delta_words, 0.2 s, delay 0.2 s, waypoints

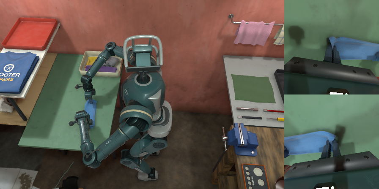R -399 1460 1071, 1 98 -18, -5 18 98, 8. L -392 1460 851, -1 98 19, -5 -19 98, 3. Base. Camera 2274, -1 79 61, 100 1 0

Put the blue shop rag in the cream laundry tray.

R right 1 up 5 near 4 tipnear 1 close 4 L right 1 up 6 away 1 tipaway 0 close 1 B500500500
